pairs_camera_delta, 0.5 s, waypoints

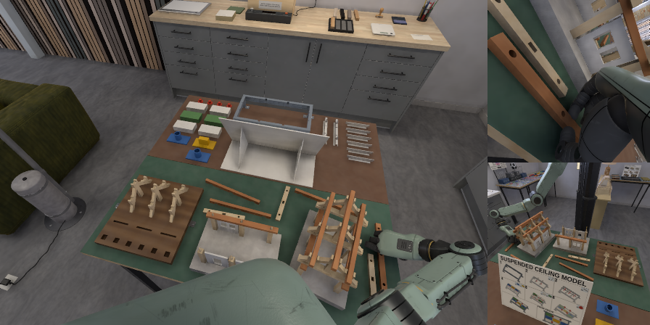R 490 307 861, 10 29 95, -96 -24 17, 4, tips 22 39 128, 24 72 130, 8 53 86, -13 49 76. Base. Head 72 50. Camera 837, 0 -65 -76

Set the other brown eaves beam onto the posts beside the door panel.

position x=+1 y=-18 z=-20 rotation rx=+0.1 ry=+0.0 rz=-0.1 grip=-2 thumb thumb_x=+0 thumb_y=+1 thumb_z=+0 index index_x=+0 index_y=-2 index_z=+0 middle middle_x=+0 middle_y=+0 middle_z=-7 ring ring_x=+0 ring_y=+1 ring_z=-5 | base forward=+0 left=+0 turn_left=+0.0 | head pan=-0.2 tilt=+0.0
